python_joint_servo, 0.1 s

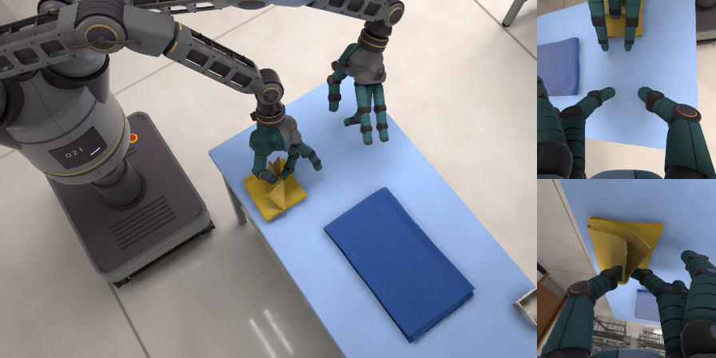R joints -69 92 -22 59 -10 47 -20, 546 487 870, 34 -14 -93, 0 99 -15, 1, tips 0 -18 233, 37 124 232, 0 12 234, -37 124 232. L joints 45 58 -38 60 48 81 -89, 495 765 925, 22 -50 -84, -97 0 -25, 49, tips 0 40 231, 37 -164 206, 0 -37 234, -37 -161 209. Torso joints 213. Camera 1093 176 2396, -34 17 -93, 54 84 -5
right.servo_j([-1.213, 1.605, -0.382, 1.035, -0.181, 0.820, -0.347])
right.gripper.move(0.001)
right.move_thumb(0.000, -0.018, 0.233)
right.move_index(0.037, 0.124, 0.232)
right.move_middle(0.000, 0.012, 0.234)
right.move_ring(-0.037, 0.124, 0.232)
left.servo_j([0.788, 1.006, -0.662, 1.039, 0.835, 1.410, -1.550])
left.gripper.move(0.049)
left.move_thumb(0.000, 0.040, 0.231)
left.move_index(0.037, -0.164, 0.206)
left.move_middle(0.000, -0.037, 0.234)
left.move_ring(-0.037, -0.161, 0.209)
torso.move(0.213)

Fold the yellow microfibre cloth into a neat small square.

right.servo_j([-1.210, 1.615, -0.381, 1.020, -0.181, 0.824, -0.347])
right.gripper.move(0.000)
right.move_thumb(0.000, -0.001, 0.226)
right.move_index(0.037, 0.125, 0.232)
right.move_middle(0.000, -0.010, 0.225)
right.move_ring(-0.037, 0.125, 0.233)
left.gripper.move(0.050)
left.move_thumb(0.000, 0.041, 0.231)
left.move_index(0.037, -0.164, 0.207)
left.move_middle(0.000, -0.038, 0.235)
left.move_ring(-0.037, -0.164, 0.206)
